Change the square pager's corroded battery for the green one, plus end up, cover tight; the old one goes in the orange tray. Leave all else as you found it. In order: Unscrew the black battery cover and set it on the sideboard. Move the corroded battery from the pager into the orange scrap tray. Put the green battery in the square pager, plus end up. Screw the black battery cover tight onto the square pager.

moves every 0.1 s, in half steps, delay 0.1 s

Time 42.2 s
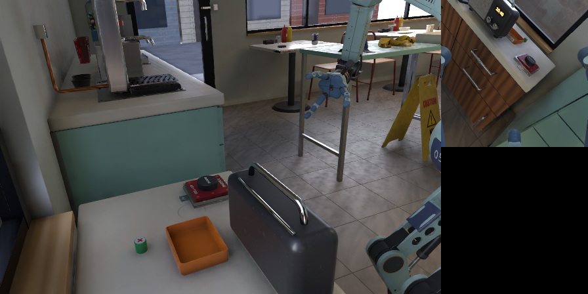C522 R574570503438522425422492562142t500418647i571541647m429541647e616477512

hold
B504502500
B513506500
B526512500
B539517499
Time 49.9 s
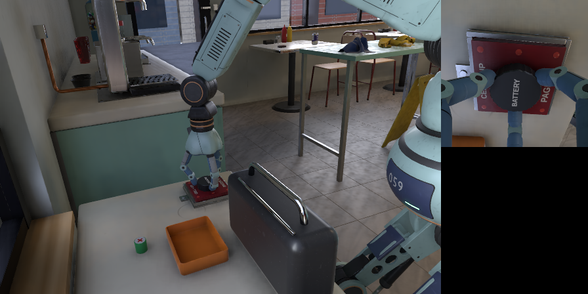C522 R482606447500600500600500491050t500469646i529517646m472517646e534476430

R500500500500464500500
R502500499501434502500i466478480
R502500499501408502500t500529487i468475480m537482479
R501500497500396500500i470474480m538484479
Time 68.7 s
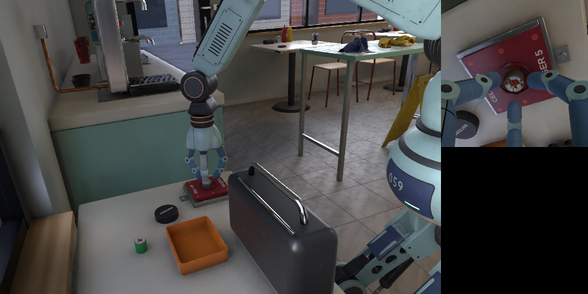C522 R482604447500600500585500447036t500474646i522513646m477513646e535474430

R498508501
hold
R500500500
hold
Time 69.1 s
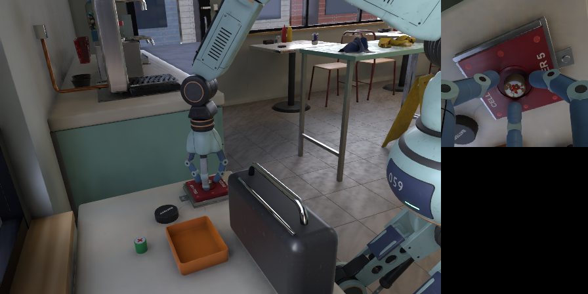C522 R482606447500600500585500447039t500472647i523514647m476514646e534476430

Rt500505500i496497500m504498500
hold
Rt500505500i495497500
Rt500505500i495498500m504498500
Rt500505500i495498500m504498500
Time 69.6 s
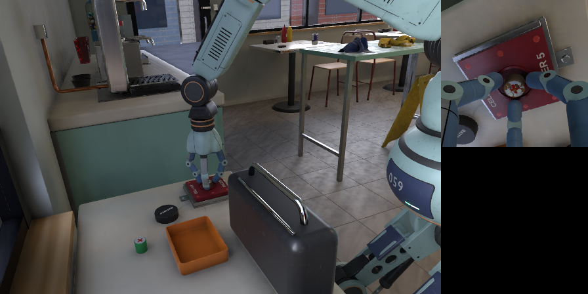C522 R482606447500600500585500447030t500477647i519511647m479512646e534475430

Rt500505500i495497500
Rt500505500i495497500m504498500
Rt500500499i500499499m504498500
Rt500502499i498498499m500499500
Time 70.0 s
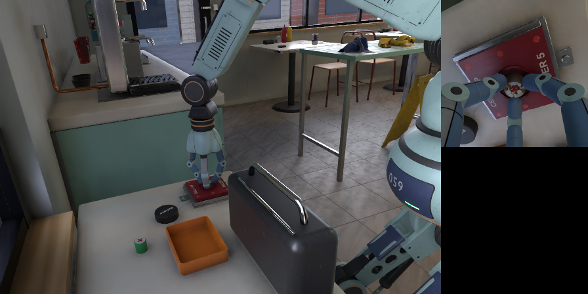C522 R482606447500600500585500447022t500481647i516510648m483510647e534475430

Rt500507497i492494496m505496497
Rt500511495i486492493m510494494
Rt500511495m511494494
hold
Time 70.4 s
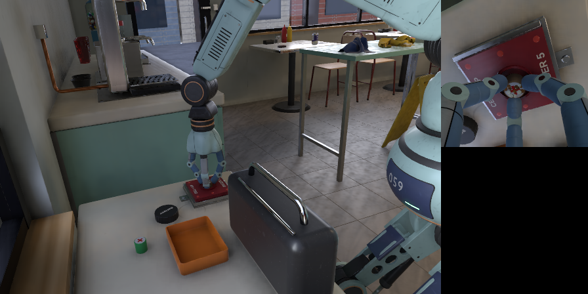C522 R482606447500600500585500447020t500483646i515509647m484509646e534475430

Rt500510496
Ri488492494
hold
hold
R500488500500502500500
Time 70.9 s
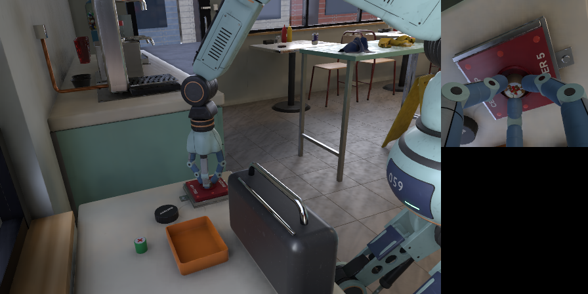C522 R482606447500600500585500447020t500483646i515509647m484509646e534475430

R500474500
R500460500
R499450494498498501500
R497448467499492503500
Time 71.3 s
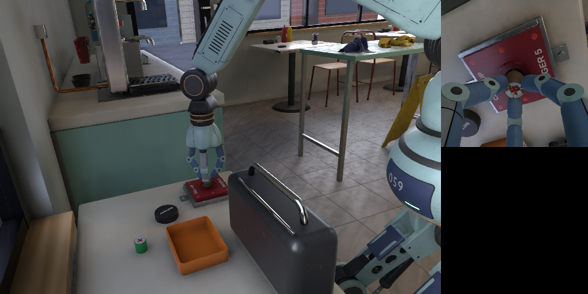C522 R482599447500600500584500446020t500483646i515509647m484510646e537470429

R494456435499486503500
R491476413499482503500
R491494402499480503500
R490500400500480504500
